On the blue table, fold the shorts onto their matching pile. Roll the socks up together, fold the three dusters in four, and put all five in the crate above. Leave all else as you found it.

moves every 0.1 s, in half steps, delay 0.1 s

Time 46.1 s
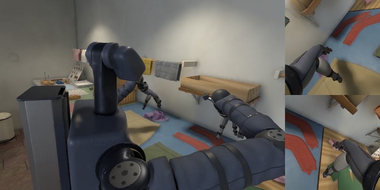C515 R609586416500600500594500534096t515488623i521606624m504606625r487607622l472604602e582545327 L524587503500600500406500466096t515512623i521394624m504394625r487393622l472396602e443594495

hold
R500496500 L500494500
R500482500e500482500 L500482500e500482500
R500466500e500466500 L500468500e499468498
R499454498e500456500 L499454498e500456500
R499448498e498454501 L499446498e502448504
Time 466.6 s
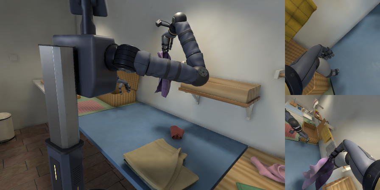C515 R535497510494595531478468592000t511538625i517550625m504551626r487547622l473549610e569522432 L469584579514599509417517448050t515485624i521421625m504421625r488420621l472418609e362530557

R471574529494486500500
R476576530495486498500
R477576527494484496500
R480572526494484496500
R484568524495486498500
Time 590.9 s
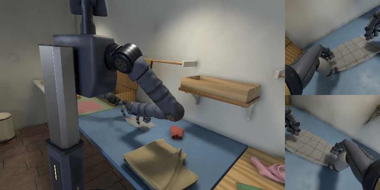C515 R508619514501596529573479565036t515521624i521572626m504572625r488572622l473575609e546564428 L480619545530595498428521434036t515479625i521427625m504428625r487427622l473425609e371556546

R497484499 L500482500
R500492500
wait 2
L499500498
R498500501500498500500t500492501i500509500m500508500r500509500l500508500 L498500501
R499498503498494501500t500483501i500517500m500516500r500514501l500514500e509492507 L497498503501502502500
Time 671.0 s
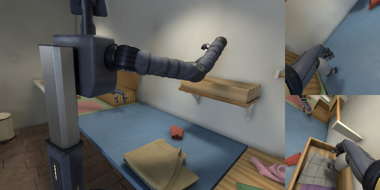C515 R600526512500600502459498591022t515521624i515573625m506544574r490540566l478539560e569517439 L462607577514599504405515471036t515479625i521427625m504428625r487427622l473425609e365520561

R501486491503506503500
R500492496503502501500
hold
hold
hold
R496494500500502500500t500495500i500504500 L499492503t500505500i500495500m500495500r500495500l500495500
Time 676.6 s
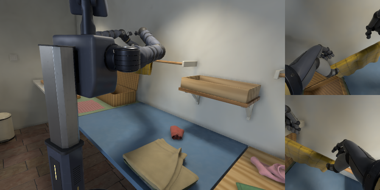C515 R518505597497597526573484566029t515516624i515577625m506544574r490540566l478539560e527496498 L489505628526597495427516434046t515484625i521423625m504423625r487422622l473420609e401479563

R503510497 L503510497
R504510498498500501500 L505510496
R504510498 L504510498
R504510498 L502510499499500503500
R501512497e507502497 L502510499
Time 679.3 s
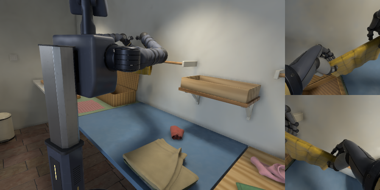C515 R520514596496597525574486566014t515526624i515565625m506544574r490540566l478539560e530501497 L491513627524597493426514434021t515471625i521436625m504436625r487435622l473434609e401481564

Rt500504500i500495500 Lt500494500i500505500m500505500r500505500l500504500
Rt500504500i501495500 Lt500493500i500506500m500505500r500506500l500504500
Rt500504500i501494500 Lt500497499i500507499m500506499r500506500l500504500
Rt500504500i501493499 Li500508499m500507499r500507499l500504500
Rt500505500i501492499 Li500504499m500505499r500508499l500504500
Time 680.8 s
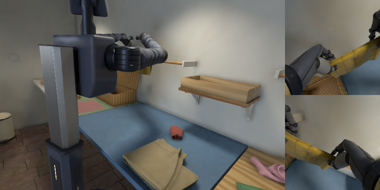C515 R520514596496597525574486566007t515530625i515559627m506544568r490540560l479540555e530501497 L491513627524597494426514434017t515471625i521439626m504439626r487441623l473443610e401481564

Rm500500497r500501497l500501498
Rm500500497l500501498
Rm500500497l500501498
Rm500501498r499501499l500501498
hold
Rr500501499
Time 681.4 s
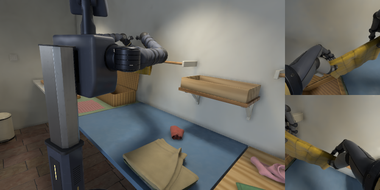C515 R520514596496597525574486566007t515530625i515559627m506545563r490542556l478542551e530501497 L491513627524597494426514434017t515471625i521439626m504439626r487441623l473443610e401481563

Rr500502499
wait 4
R499498498 L497500499
hold
R499496498 L497498499
R499494498 L497496499
hold
R499492498 L497494499
R499490498 L497492499
hold
R498488496i503483494 L497490497
R497488497 L497488497l500502499
R497488497
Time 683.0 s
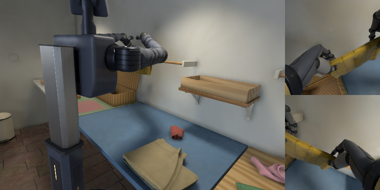C515 R520513596496597524574487566009t515528626i516558627m506545563r490543556l478542551e530501497 L491513627524597493426513434017t515472626i521440626m504440626r487441623l473443610e401481563

R496486495 L497488497
L497486497l500501500
R498488496
R498490496 L498488494
L498496496
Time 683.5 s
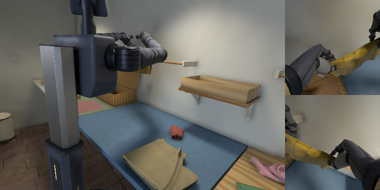C515 R520511596496597525574486566008t515529625i516558627m506545563r490543556l478542551e529499497 L491510627525597494426515434010t515468625i521444625m504441625r487442623l473445609e401480563

R499500498t501516496i502485495 L499502498t501488497i500503499m500502499r500504498
R503508501t500506498i501494498m500499501r500500501l500500501 Li500501500
R503508503t500506498i501493498 L503508503t500495499m500501500
R503506501t500507497i501492497 L501506502t500494498i500503499
Rt500509497i501491497 Lt500492498i500504499m500502500
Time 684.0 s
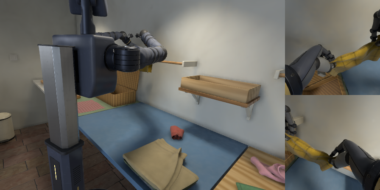C515 R519509596496597525574486566000t516536624i517551625m506544564r490543557l478542552e529499497 L491509627525597494426515434000t516460623i521445625m504443624r487444621l473445609e402480563

R503504501t501510497i502490496 L503504501i500505498
Rm500501499r500500499l501500499 Lt500492497
R501502502 L503502501i500506498m500503499
R503500501t500510497 Lt500492497
L500500500
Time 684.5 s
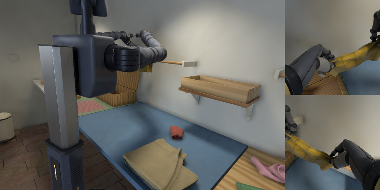C515 R519509596496597525574486566000t516536624i517550625m506545563r490543556l478542551e529498497 L491509627524597494426514434000t516459623i521445625m504445625r487445621l473445609e402480563

R502498499 L500498500
R500498500
R500496500 L502496499
R500496500 Li499506498
R500494500 L499494498
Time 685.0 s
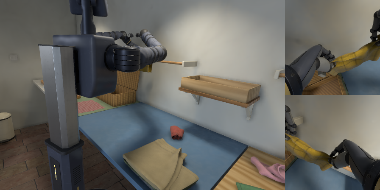C515 R520508596496597525574486566000t516536624i517550625m506545563r490543556l479542551e529498497 L491508627524597493426514434000t516459623i522445625m504445624r487445621l473445609e402480563

R500494500 L500492500
L500494500
R499498498
hold
hold
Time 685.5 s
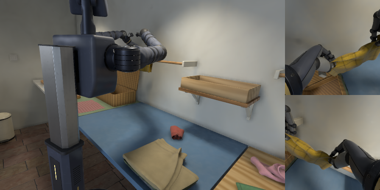C515 R520507596496597525574486566000t516536624i517551625m506545563r490543556l479542551e529497497 L491507627524597493426514434000t515459623i521445625m504445624r487445621l473445609e403479563

R500500500
hold
hold
hold
hold
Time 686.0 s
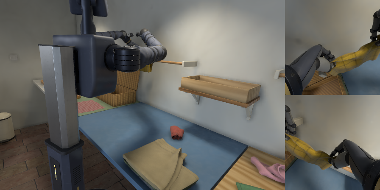C515 R520507596496597525574486566000t516536624i517551625m506545563r490543556l479542551e529497497 L491507627524597493426514434000t515459623i521445625m504445624r487445621l473445609e403479563

hold
hold
hold
hold
R499494498t501512496i502488495 L499494498t501489496i499507497
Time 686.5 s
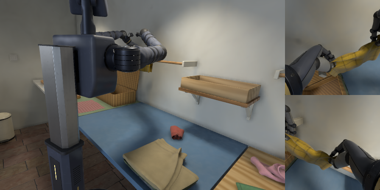C515 R520507596496597525574486566000t516536624i517551625m506545563r490543556l479542551e529497497 L491507627524597493426514434000t515459623i521445625m504445624r487445621l473445609e403479563

R499486498501500497500t501518493i503482492 L499486498501500497500t502483493i499510496m500504498r500501500l500501500
R499480498503500497500t502519493i503481491 L499480498503500497500t502482493i499511496
R497476499503500497500 L497476499503500497500r500502500
R497468499503500497500t502520492 L497468497505500496500
R498464496504500494500i504481491 L498464496505500496500l500501500
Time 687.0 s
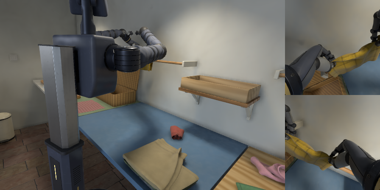C515 R519502596498596527573483566000t516536624i517550625m506545563r490543556l479542551e528494498 L490501627527596496427518434000t515458623i521444626m504445624r487447621l473446609e401477562

R497460497506500493500 L498460496504500494500t502482492i500513495m500504498r500502499
R497454497506500493500 L497454497506500493500e491480493
R495448493508500492500 L493448494507500491500e482476493
R493444488510500492500t502520492 L492444490509500490500
R489442479511500489500e510472487 L487444479509500490500
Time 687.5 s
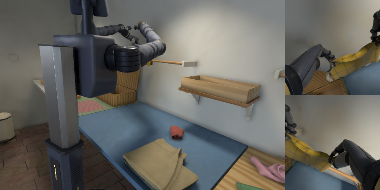C515 R519489594505594533572473565000t516536624i517550625m506545563r490543556l479542551e527488497 L490489626534594502428527436000t516458623i522444626m504445624r487449620l473446609e397473561

R484446468509500490500 L484446468511500489500
R480460452507500491500 L480460452508500492500
R479474439506500493500 L478474438504500494500
R481494434503500497500 L480492432504500494500e432482483
R486510434502500499500e540502472 L485510433
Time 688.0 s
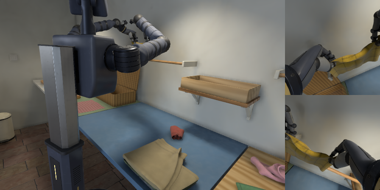C515 R514479581513591539569464562000t516536624i517550625m506545563r490543556l479542551e534486492 L485479613541591508431537438000t516458623i522444626m504445624r487449620l473446609e380467557

R493528438e547494463 L493526438
R502540443497500503500e548492458 L503540445497500503500
R510552450493500505500e542508465 L508550451495500504500
R513558458493500505500e538526471 L513554458495502504500
R513560464495500504500 L515560463495502504500
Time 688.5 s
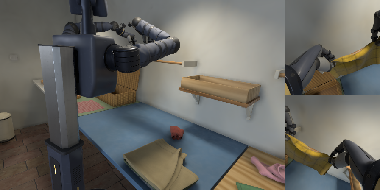C515 R514491566511592538570466563000t515536624i517550625m506545563r490543556l479542551e546488482 L485490598539592507430534437000t516458623i522444626m504445624r487449620l473446609e373466555

R515560468495500504500 L515562470497500503500
R516562471 L516562471497500503500
R516562471497500503500 L516562471497500503500
R517564473495500504500 L517562473497500503500e515500505
R518564475 L518564475497500503500
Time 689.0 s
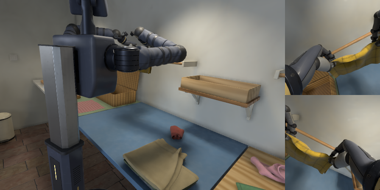C515 R518508558508593535571470564000t515536624i517550625m506545563r490543556l479542551e554499475 L489508590536593504429530436000t516458623i522444626m504445624r487449620l473446609e375467556

R518564475497500503500 L518564475497500503500
R517566478495500504500e522534469 L516566476497500503500e509508507
R516566480495500504500e517530469 L517564478497500503500
R516566480497500503500 L517566480497500503500
R516566480497500503500 L518566481497500503500
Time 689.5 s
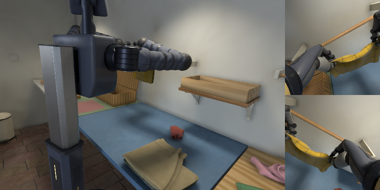C515 R523526552505594533572474565000t515536624i517550625m506545563r490543556l479542551e560509467 L494526583533594501428526435000t516458623i522444626m504445624r487449620l473446609e382470559

R516566482 L516566482497500503500
R517566484497500503500 L515566485
R515566485497500503500 L515566485499500503500
R516566487497500503500 L514566488497500503500e529532512
R514568488497500503500 L515568489497500503500e528530510
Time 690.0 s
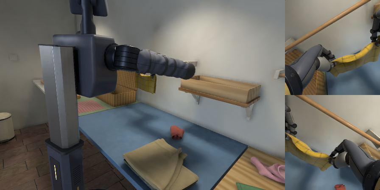C515 R527545548502595530572478565000t515536624i517550625m506545563r490543556l479542551e563520458 L498545579530595499428522435000t516458623i522444626m504446624r487449620l473446609e389479563

R515568489 L515568489
R514568492 L516568491
R514568492 L512568493
R512564493 L511564495
R511560495 L511560495e522544506
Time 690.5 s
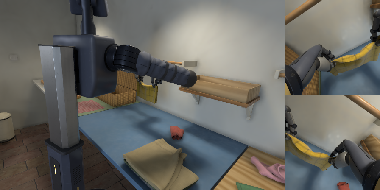C515 R531564545501596529573479565000t515536624i517550625m506545563r490543556l479542551e563529451 L502563577530596498427521435000t516458623i522444626m504446624r487449620l473446609e395493566

R511558495 L511556495
R509552496 L511552495
R509548496 L509548496
R508542499 L508542499
R506538500e498510494 L506538500
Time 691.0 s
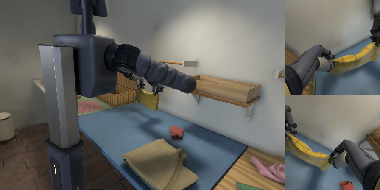C515 R534578545501596529573479565000t515536624i517550625m506545563r490543556l479542551e562535448 L505577576530596498427521435000t516458623i522444626m504446624r487449620l473446609e400504567

R506534500e498508496 L504534500
R506530498e498508496 L504530498
R504526498 L504524498
R504520498 L504520498
R502514499 L504516498
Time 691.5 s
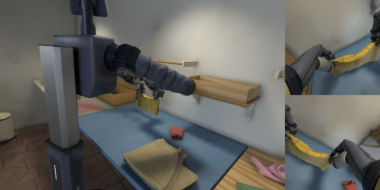C515 R535586544501596529573479565000t515536624i517550625m506545563r490543556l479542551e562537447 L507585576530595498427521435000t516458623i522444626m504446624r487449620l473446609e402510567

R502512499 L503512501
hold
L499502498
L499500498
hold
hold
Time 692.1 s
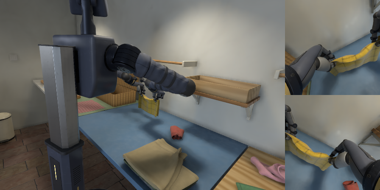C515 R536587544501596529573479565000t515536624i517550625m506545563r490543556l479542551e562538446 L507587576530595498427521435000t516458623i522444626m504446624r487449620l473446609e402512567

hold
hold
R501504502 L501504502
R503508501 L501508502
R503512501 L503512503e508502499
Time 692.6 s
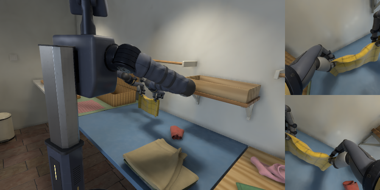C515 R536588545501596529573479565000t515536624i517550625m506545563r490543556l479542551e561538446 L507588576530595498427521435000t516458623i522444626m504446624r487449620l473446609e402512567

R503516503501500497500 L504514505502500499500
R505520502 L502518506
R504524500503500497500 L502524504501500497500
R502530499 L501530502502500495500
R497534497503500497500 L497534497505500496500
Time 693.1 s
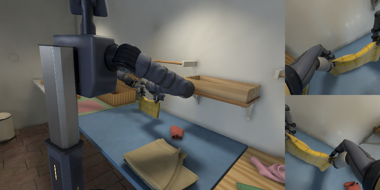C515 R537593545503595530572477565000t515536624i517550625m506545563r490543556l479542551e560541446 L508593577531595499428523435000t516458623i522444626m504446624r487449620l473446609e403518566

R490532491505500496500 L490532491505500496500
R482530484505500496500 L483530485504500494500
R478524479505500496500e493514494 L476526480
R473520477 L473520477503500497500
R472516475501500497500 L473514477e475516497
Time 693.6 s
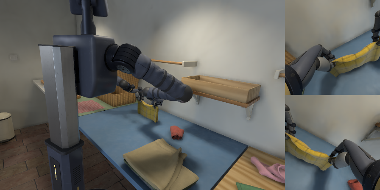C515 R533601541506594534571472564000t515536624i517550625m506545563r490543556l479542551e558546444 L504601574535594503429528436000t516458623i522444626m504446624r487449620l473446609e397528564

R472514475 L472514475e475512497
R473514477 L472514475e479514496
R472516475 L472518475e476516495
R472516475 L473518477e478516494
R473518477 L475518476e480516493
